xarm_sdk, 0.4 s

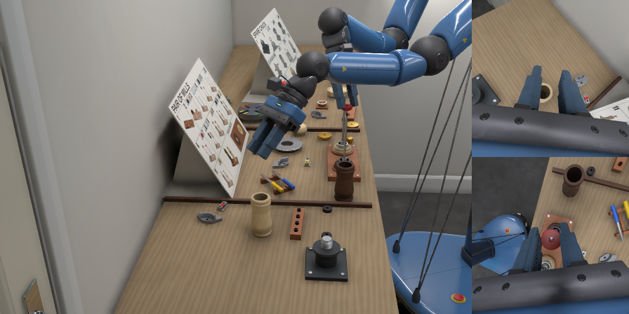R 523 127 1035, -3 45 -89, 100 7 0, 29. L 834 340 1044, 66 25 -71, 36 -93 0, 27. Base. Camera 1161 1468 1614, -21 -87 -45, -97 25 -4
right.set_servo_cartesian([522.9, 127.3, 1035.0, -179.7, -26.7, 93.7])
right.set_gripper_position(259)
left.set_servo_cartesian([834.3, 339.9, 1043.6, 179.7, -45.0, 21.3])
left.set_gripper_position(244)
base.move(0.0, 0.0, 0.0)

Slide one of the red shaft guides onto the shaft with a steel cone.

right.set_servo_cartesian([522.3, 128.8, 993.6, -180.1, -27.1, 93.9])
right.set_gripper_position(171)
left.set_servo_cartesian([834.4, 339.8, 1043.5, 179.7, -45.0, 21.3])
base.move(0.0, 0.1, 0.0)
